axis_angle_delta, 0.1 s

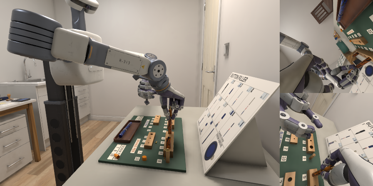R 544 -204 908, 3 2 -100, 57 82 3, 1, tips 15 39 124, 25 55 125, 6 54 125, -10 42 59, -21 41 53. L 477 -120 980, 77 -64 0, 64 77 0, 30, tips 15 -24 124, 24 -69 126, 6 -69 125, -10 -40 66, -22 -39 60. Base. Camera 570 -825 1121, -22 96 -18, 97 22 -3

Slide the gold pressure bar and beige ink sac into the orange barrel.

right position: 0.0 0.0 0.0; gripper: 0.5; thumb: 0.0 -0.3 0.0; index: 0.0 0.3 0.0; middle: 0.0 0.4 0.0; ring: 0.0 0.0 0.0; little: 0.0 0.0 0.0
left gripper: 3.0; thumb: 0.0 0.0 0.0; index: 0.0 0.0 0.0; ring: 0.0 0.1 0.0; little: 0.0 0.0 0.0
base: 0.0 0.0 0.0
